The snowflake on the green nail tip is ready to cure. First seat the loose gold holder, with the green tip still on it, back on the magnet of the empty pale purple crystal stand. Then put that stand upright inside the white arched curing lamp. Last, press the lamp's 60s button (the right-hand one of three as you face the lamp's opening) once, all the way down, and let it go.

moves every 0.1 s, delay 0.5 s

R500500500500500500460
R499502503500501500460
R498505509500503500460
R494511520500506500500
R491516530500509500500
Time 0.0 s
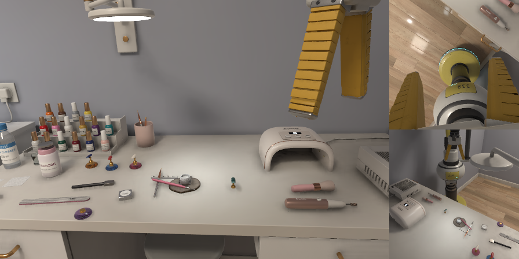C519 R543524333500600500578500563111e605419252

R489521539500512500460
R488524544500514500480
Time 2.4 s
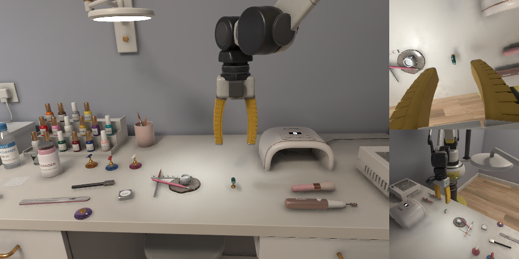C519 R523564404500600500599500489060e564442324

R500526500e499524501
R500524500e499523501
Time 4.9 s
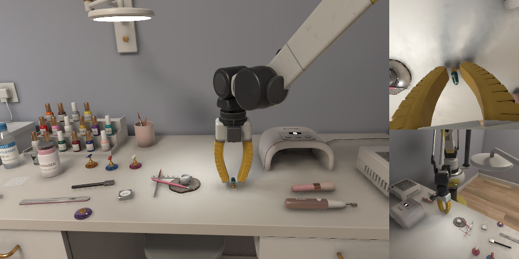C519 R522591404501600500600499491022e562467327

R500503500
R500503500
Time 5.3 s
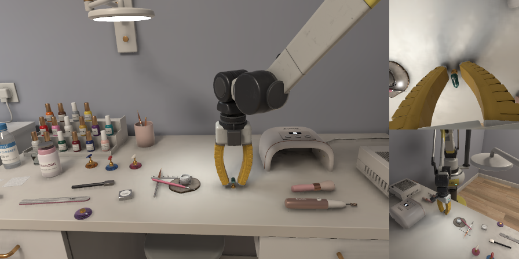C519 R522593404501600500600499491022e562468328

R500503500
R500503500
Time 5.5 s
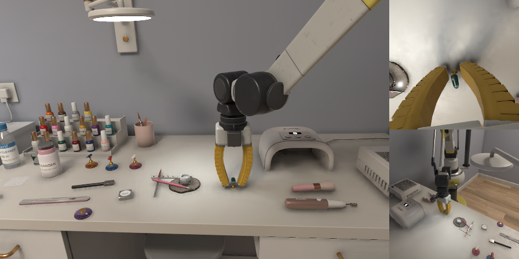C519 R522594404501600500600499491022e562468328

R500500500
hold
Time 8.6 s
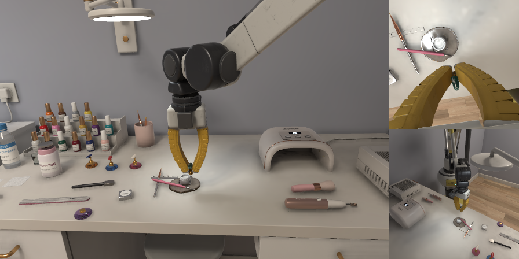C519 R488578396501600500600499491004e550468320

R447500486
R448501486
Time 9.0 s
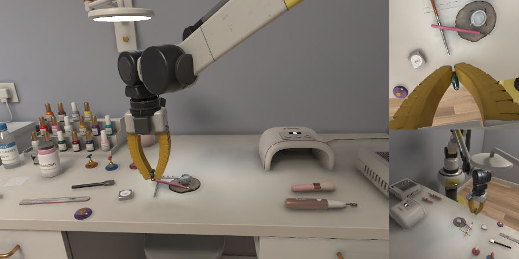C519 R467578390501600500600499491004e540475319

R465510491
R475513494
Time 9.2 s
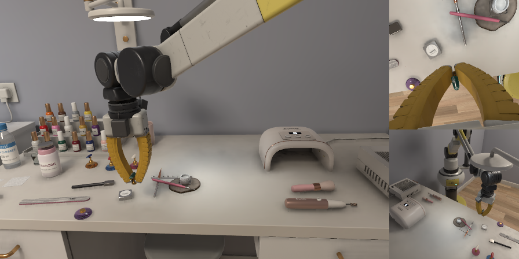C519 R455578386502600500600498491004e534480318

R483514496
R489512497
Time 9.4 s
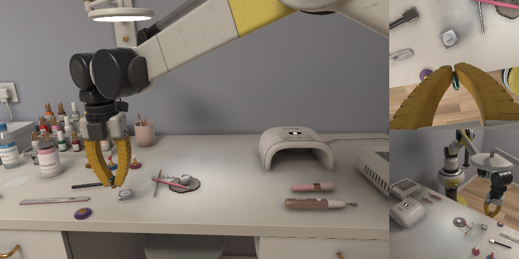C519 R445579384502600500600498491004e528487318

R494508499
R498503500500500501500
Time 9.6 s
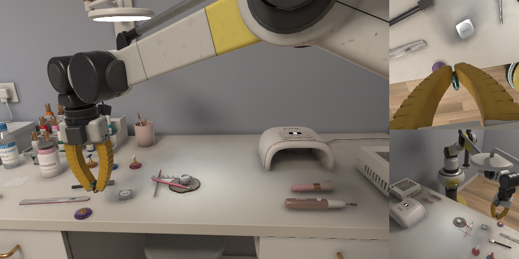C519 R437581381502600500600498491004e524494318

hold
hold
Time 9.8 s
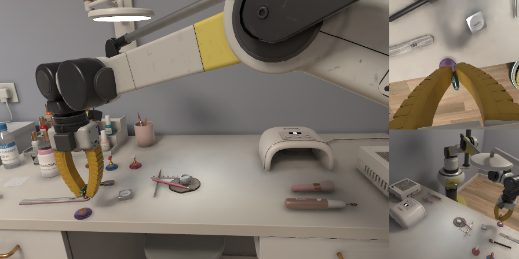C519 R433584380501600500600499491004e522499318

hold
R499505502
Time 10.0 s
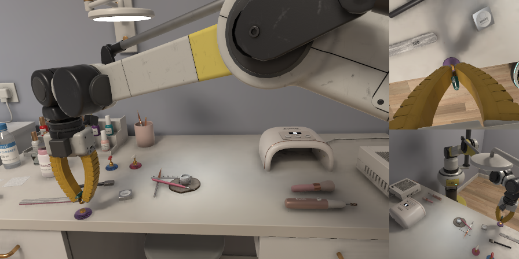C519 R431585380501600500600499491004e521501318

R499509503
R498510503
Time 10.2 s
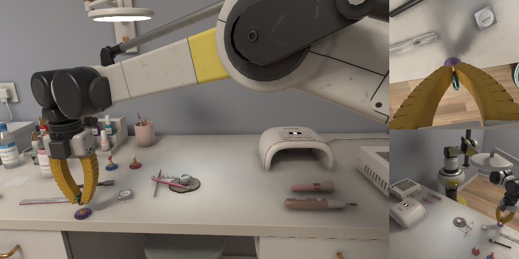C519 R431586380500600500600500491004e521501318

R499508501
R499506500
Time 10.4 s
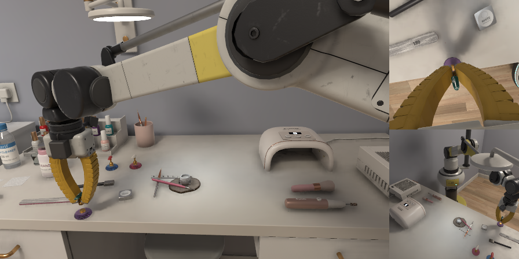C519 R431586380500600500600500491004e521501318

R500505500
R500503500
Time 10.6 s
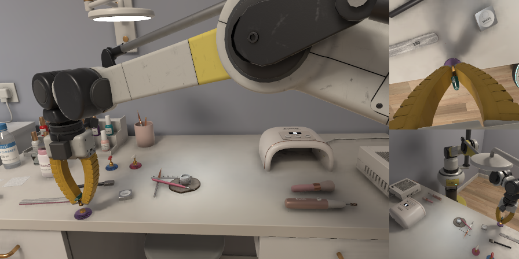C519 R431588381500600500600500491004e520502318

hold
hold
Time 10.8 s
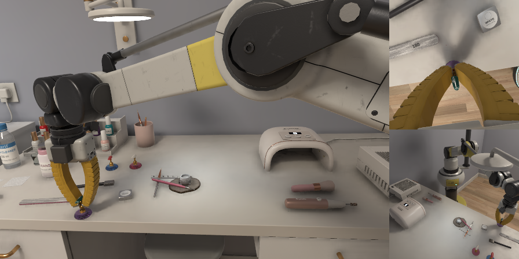C519 R431589381500600500600500491004e520504319

R500502500500500500540
R500502500500500500540
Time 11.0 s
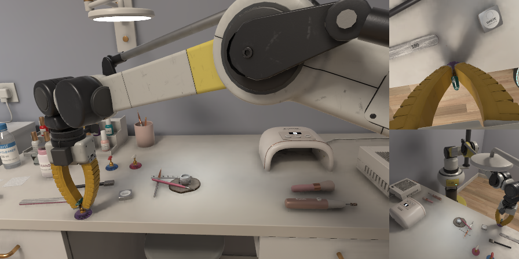C519 R431590381500600500600500491004e520504319

R500501500500500500540
R500501500500500500540
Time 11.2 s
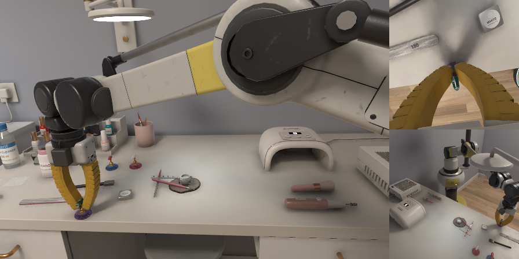C519 R431590381500600500600500491004e520504319

R500500500500500500530
hold
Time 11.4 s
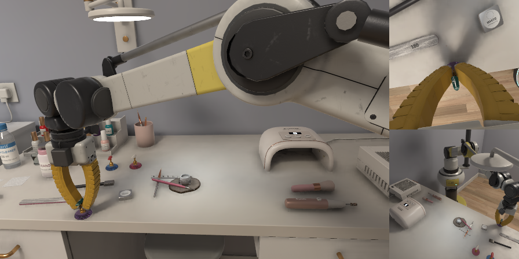C519 R431590381500600500600500491004e520504319

hold
hold
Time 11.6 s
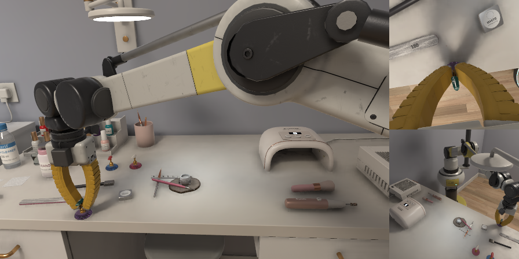C519 R431591381500600500600500491024e520504319

R500502498
R500507496
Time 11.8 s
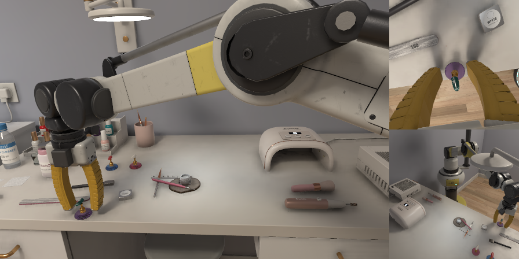C519 R431591381500600500600500491055e520504319

R500509495
R500509496
R500507498
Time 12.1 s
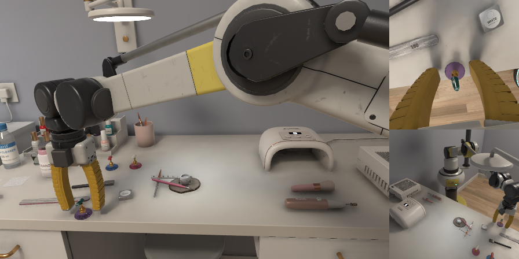C519 R431591381500600500600500491055e520504319

hold
hold
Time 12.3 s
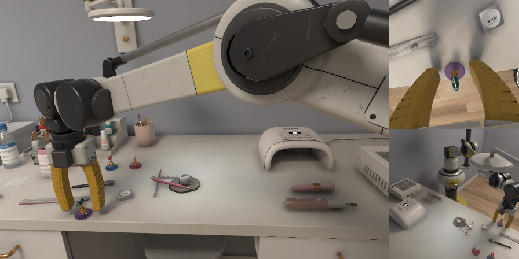C519 R431592380500600500600500491055e520504319

hold
hold
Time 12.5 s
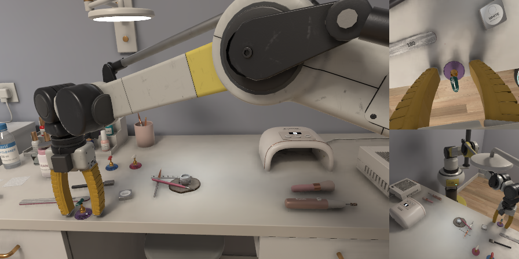C519 R431594379500600500600500491055e520504318

R500501500500500500490
R500501500500500500490
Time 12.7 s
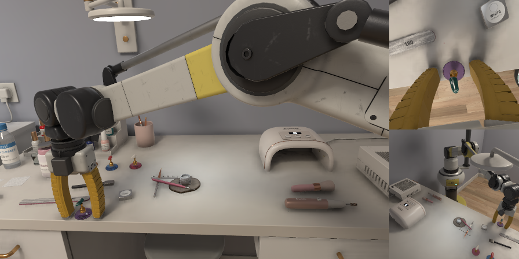C519 R431595379500600500600500491055e519504318

R500501500500500500490
hold
hold
R500501500500500500476
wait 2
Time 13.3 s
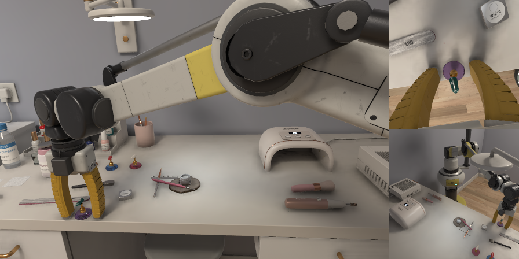C519 R431595379500600500600500491055e520504318

hold
hold
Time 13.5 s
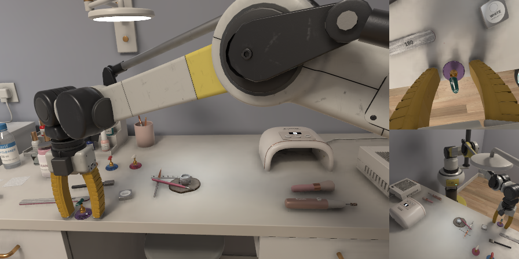C519 R431595379500600500600500491046e519505318

hold
hold
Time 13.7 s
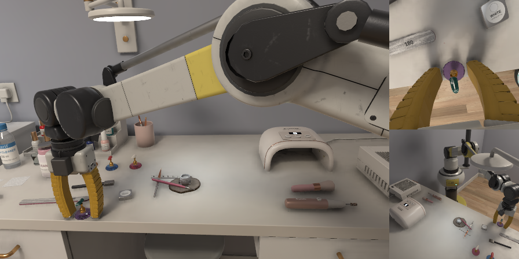C519 R431595379500600500600500491046e520504318

hold
R500502501500500500494
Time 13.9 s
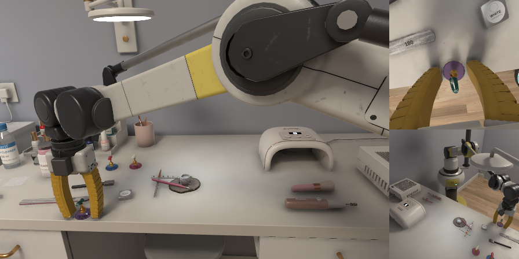C519 R431595379500600500600500491040e520504318

hold
hold
